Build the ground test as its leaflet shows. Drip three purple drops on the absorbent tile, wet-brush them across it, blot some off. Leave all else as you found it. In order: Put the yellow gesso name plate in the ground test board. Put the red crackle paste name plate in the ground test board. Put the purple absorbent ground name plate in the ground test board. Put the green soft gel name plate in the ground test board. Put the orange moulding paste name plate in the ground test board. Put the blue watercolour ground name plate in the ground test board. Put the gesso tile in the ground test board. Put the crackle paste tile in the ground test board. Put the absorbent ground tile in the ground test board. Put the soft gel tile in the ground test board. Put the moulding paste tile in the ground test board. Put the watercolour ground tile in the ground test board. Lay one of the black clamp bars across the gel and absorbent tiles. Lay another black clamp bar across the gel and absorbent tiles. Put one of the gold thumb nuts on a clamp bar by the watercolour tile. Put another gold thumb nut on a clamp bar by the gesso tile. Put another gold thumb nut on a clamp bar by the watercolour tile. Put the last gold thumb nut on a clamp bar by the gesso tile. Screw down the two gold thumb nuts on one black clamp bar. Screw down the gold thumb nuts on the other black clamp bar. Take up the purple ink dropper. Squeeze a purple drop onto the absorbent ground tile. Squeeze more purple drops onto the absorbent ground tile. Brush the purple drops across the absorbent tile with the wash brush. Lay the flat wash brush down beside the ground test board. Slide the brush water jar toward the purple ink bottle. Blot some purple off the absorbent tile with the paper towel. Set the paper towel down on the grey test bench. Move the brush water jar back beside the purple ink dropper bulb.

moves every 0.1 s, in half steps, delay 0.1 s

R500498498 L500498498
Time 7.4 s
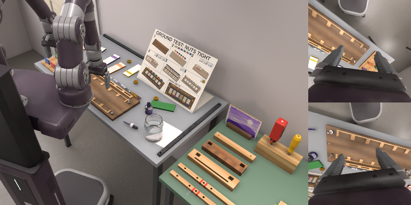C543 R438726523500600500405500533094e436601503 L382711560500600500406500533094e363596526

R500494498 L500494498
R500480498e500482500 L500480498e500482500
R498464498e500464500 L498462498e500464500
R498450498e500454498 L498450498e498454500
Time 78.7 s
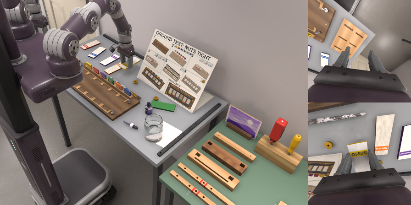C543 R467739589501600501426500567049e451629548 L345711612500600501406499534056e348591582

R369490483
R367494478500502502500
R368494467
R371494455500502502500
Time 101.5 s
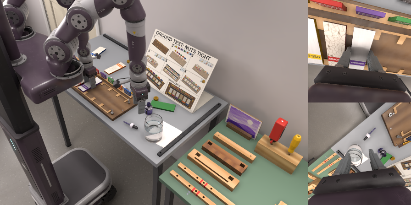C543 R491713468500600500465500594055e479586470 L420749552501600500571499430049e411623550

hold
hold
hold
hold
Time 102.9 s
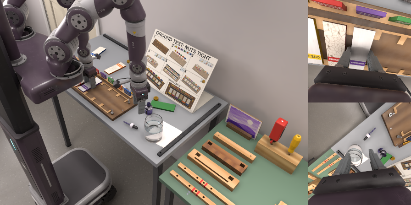C543 R491713468500600500465500594055e479586470 L420749552500600500571500430049e411623551

L498500502
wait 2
L498500502
L498504502e506504501
L498506500e510508501
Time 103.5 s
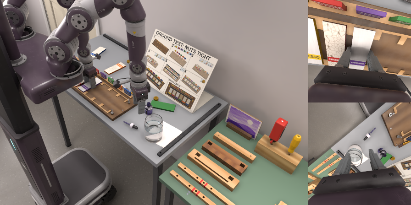C543 R491713468500600500465500594055e479586470 L420750552500600500571500430049e411623551

L498498500
L498498502
hold
hold
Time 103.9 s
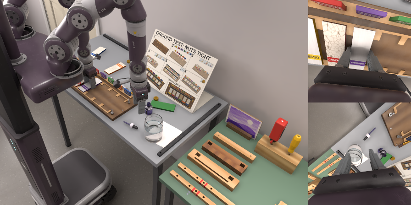C543 R491713468500600500465500594055e479586470 L420750552500600500571500430049e413623551

hold
hold
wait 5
R509506515500506500500 L498498500500500500510
R523518532500512500503 L498494500500500500506
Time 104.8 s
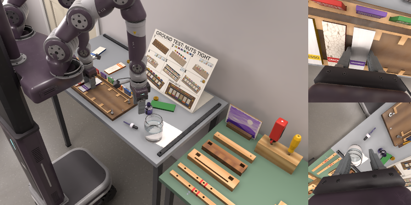C543 R491713468500600500465500594055e479586470 L420750552500600500571500430049e413623551

R540530552500520500500 L498474502
R553538565500526500503 L496452504500494500500
R564542576500532500500 L479444516500472500500
R569546582500534498503 L459448531500446500500
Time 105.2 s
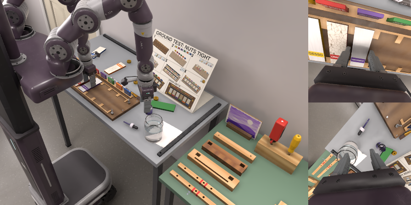C543 R500719478499600500478500598061e485593478 L420745552500600500572500431055e411618551

R569548586500534498500 L444462541500430500500
R571550588500534498503e517538536 L440472545500422500500e441474537
R571550588502536498500 L438478547500420502500
R569550586500534498500 L436478545500418500500
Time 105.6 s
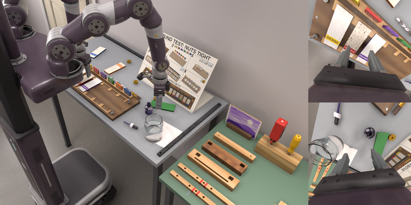C543 R515730496499600499503501600067e491607491 L410736560501600500596499471055e401610557

R562548574500530498500 L436478545500418500500
R547544558502524496500 L438480545500418500500
R527538534502514496500 L436480545500418502500
R509532513 L434480544500418502500
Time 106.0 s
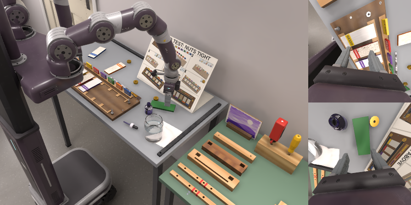C543 R528740511499600499525501597067e494623500 L398731571501600500596499530055e387605564

R502520502 L436480545500420502500
L434480542502418502500
L436480543502418502500
L436482545502418502500
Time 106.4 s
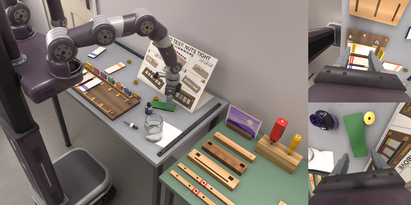C543 R529745513500600500527500596067e495628501 L385726581501600500562500578055e377601572

L436482545500420502500
Re502500500 L436480545500420502500e455482530
L438480545500418502500e453486514
L438480545502418502500e456484518
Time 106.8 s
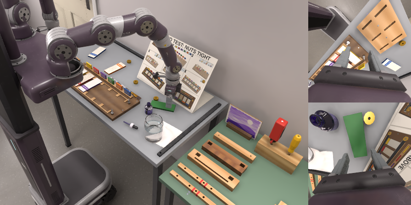C543 R529745513500600500527500596067e495628501 L373722591501600499509500600055e367597578

L436480543500418502500
L436478547500418502500
L436478547500418502500
L438478545500420502500
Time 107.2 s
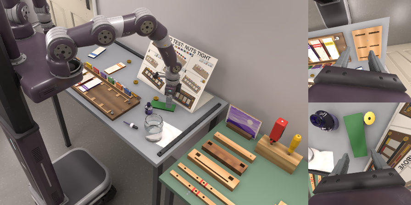C543 R529745513500600500527500596067e495628501 L360718601501600500451500587055e357593581

L442480543500424502500
L448482540500432502500
L459486529500448502500
L472490520500466502500
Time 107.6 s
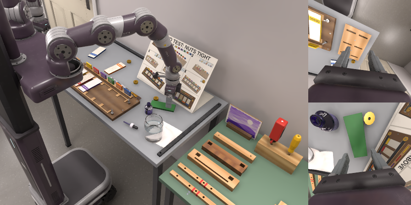C543 R529745513500600500527500596067e495628501 L349713610501600500413501548055e350592583

L485494509500482502500
L494496503
hold
hold
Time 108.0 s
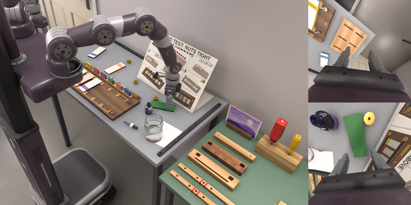C543 R529745513500600500527500596067e495628501 L345712613500600500406500533055e348592584

hold
hold
hold
L500500496
hold
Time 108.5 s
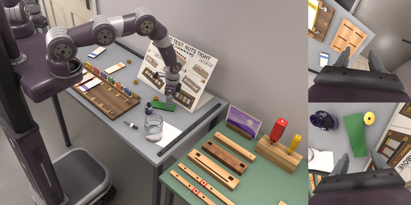C543 R529745513500600500527500596067e495628501 L345712613500600500406500534055e348592584

hold
hold
R500520498
R500542498500502500500
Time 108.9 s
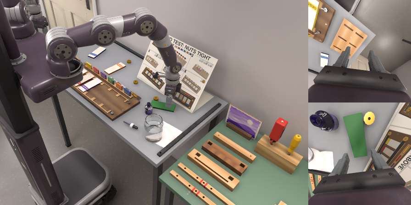C543 R529745513500600500527500596067e495628501 L345712612500600500406500534055e348592584

R500546498
R500536498
R498520498
R498504500502500498460
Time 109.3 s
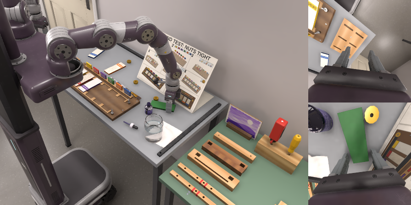C543 R530754513500600500528500596067e495637501 L345712612500600500406500534055e348592584

R498498500502500498460
R498498498500500500460
R498500498500500500490
R498494500500500500490
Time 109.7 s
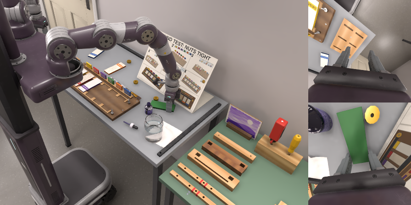C543 R530755513500600500528500596049e496637501 L345712612500600500406500534055e348592584

R498476500500500500490
R500454498 L500500498500500500511
R500426498 L512514495
R490410499500496500500 L531530495502500500500
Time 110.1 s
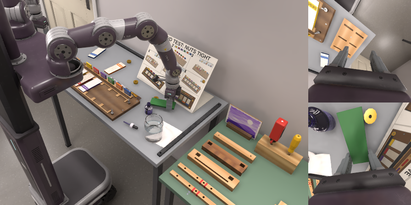C543 R530748513500600500528499596049e495633501 L346713612500600500406500534066e348592584

R455418504500476496500 L551546510512502499500
R425440510501458492500 L566554530522502498500
R440462515503460486500e481454512 L559542539526502496500e536542501
R476476520506470480500e489476507 L546522544529502494500e523538470
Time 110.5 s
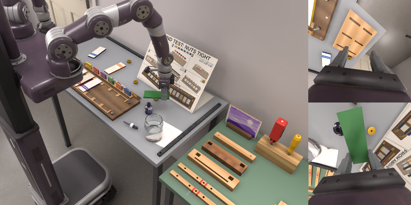C543 R520733514506600502508498600049e491614503 L357723616500600510406497534066e354598588

R494484522508476477500e485478513 L542510544529502492500e516538449
R496486522508476475500e493490507 L541508542529500492500e513544443
R498482524508476473500e487486513 L540508546529500492500e513540461
R510464543514470455500e491492509 L564496572543502486500e523532490
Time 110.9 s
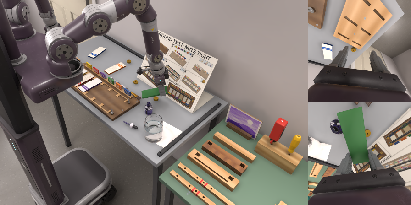C543 R519730519522597510488492599049e487608505 L365726625504596529406494534066e358607581

R524442566520462435500 L596482599562506477500e537532517
R527414583523460422500 L618458603573512470500e545528534
R518398588525462420500e486496519 L623440587573516466500e549530534
R492392598530452428500 L634426550566534462500e538528525
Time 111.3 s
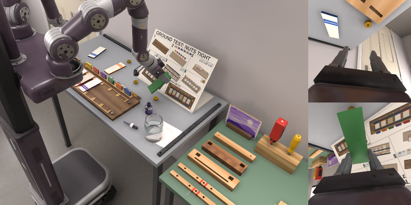C543 R524716534558575532459493591049e483605510 L386721645521573566407494536066e365613584

R458400609533440441500e495506514 L644428504551554462500e523530514
R424414610534434455500 L646432462539568463500e515524511
R401424604533430467500e501512508 L638436432531574465500e513520515
R382436590532428477500 L625444402523576468500
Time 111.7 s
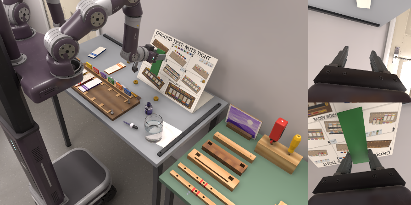C543 R513697556559539571424499565049e479605515 L416707644562538568426499568066e372618587

R369442577531426485500 L608446383519578469500
R355450556529426490500 L586452363513582471500
R346454537527426494500 L563454349508584473500
R340460514526424498500 L534458340504584474500
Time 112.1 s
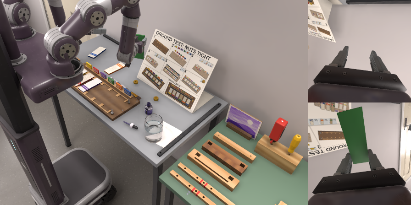C543 R485685571519517597402500519049e479606517 L437697618595516526473500596066e374621588

R340466492522420502500 L508464334502584478500
R346474469518420504500 L482470336500584482500
R354482449514422503500 L459474344497584486500
R375492439508430503500 L443484367497576492500
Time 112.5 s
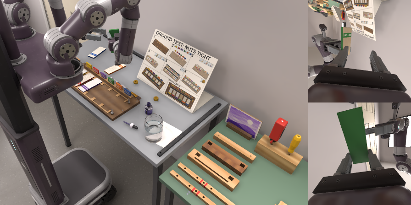C543 R449678567459501591409501459049e479609518 L437690580592502462538499592066e375622589

R401500439504440502500 L439492394498562496500
R430504448502454502500 L446496425498548498500
R453506462500468500500 L460496450500534498500
R476504478498482500500 L478498474500520498500
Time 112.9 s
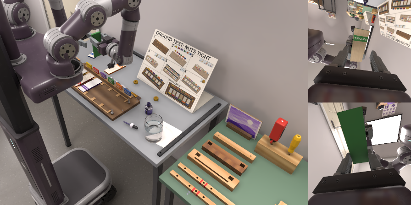C543 R434678558433499574426500433049e479610518 L427689565575500434566500575066e375622589

R489502489 L491498489500508500500
L496498496
R498500498
hold
hold
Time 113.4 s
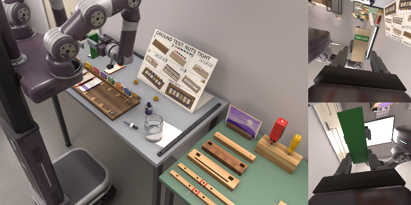C543 R432679556429500571429500429049e479611518 L425689562571500430570500571066e376622589

hold
L509498489
L522496478500502500500
L529496470
L529498470
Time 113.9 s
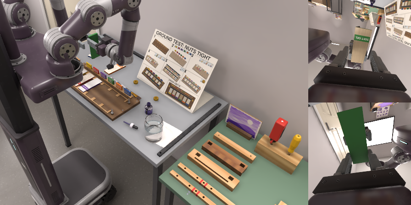C543 R432679556429500571429500429049e479611519 L428689560571500429571500571066e379622587

L522498474
L514498481
L505498490
hold
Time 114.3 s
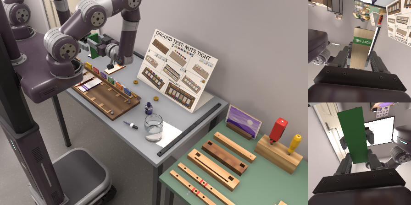C543 R432679556429500571429500429049e479611518 L432689555571500429571500571066e382622585

hold
L498498498500500500460
L498500498502502500460
L498500498502502500460
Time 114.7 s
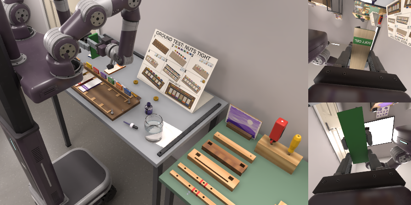C543 R432679556429500571429500429049e479611518 L433688555571500429571500571049e383622584

L498500498500500500490
L498498498500500500490
L498498498500500500490
hold
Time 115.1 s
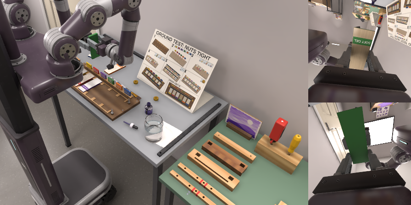C543 R432679556429500571429500429049e479611518 L433688555571500429571500571049e383622584

hold
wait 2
R498498498502500498517
hold
R498498498500500500500
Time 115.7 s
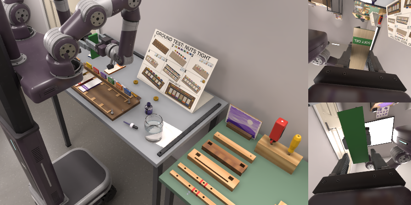C543 R432679556429500571429501429066e479611518 L433689555571500429571500571049e383622584

hold
R507500491
R522500476
R543498472500506500500
R566498478500514500500
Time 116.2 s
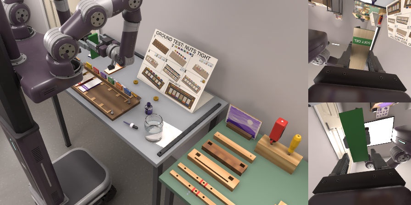C543 R434679554429500571429500429066e481611516 L433689555571500429571500571049e383622584

R592500506500534498500
R614504546498558498500
R635510566496576498500
R648518557490582497500
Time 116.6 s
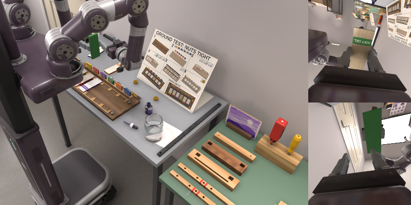C543 R453679555448501586414500448066e486610507 L433688555571501429571500571049e383622584

R656524532486582497500
R658530502482582498500
R657536473480582502500
R651540451476582504500
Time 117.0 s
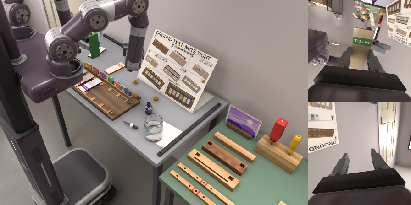C543 R490685562510511599401499510066e486610505 L433689555571500429571500571049e383622584

R639544428473582508500
R625546406473580514500
R602552386470576518500
R581556371470574523500
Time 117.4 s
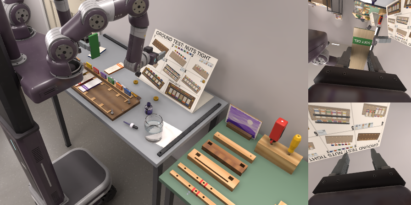C543 R515694549554527580417499556066e486609503 L433689555571500429571500571049e383622584

R552562360467570529500
R521568355465564539500
R482572360464552549500
R441572372463532561500
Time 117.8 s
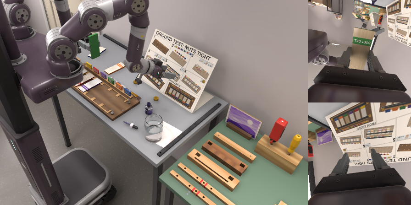C543 R528707520574555538453502588066e487606499 L433689555571500429571500571049e383622584

R408562382464516569500
R389544386468510573500
R381522391474506574500
R382496397480504571500
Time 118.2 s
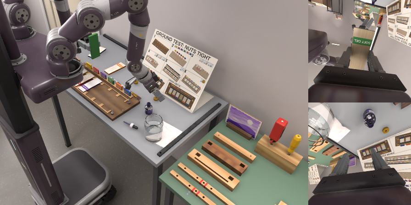C543 R511720495543590511465506594066e486599489 L433689555571500429571500571049e383622584

R404474407487502557500
R439460418493502540500
R470460433494500524500
R492468453497500512500
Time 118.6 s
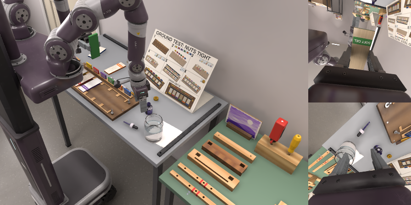C543 R492717475505600501465501594066e482590475 L433688555571500429571500571049e383622584

R504476472
hold
hold
hold
